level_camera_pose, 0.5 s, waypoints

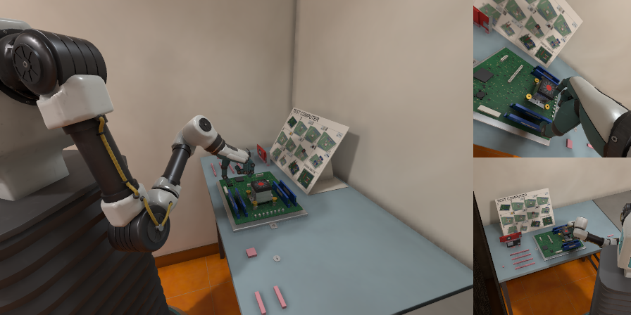R -11 370 659, 7 100 -1, 98 -7 19, 42, tips 15 6 122, 15 83 118, 6 43 74, -10 41 66, -21 39 59. Base. Camera 510, -2 41 91, 100 6 0
R497593415507600499598493519042t500500500i500500500m500500500r500500500l500500500 B500500500

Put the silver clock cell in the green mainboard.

R497593415507600499598493519021t501518484i502485488m500500499r500500498l500500499
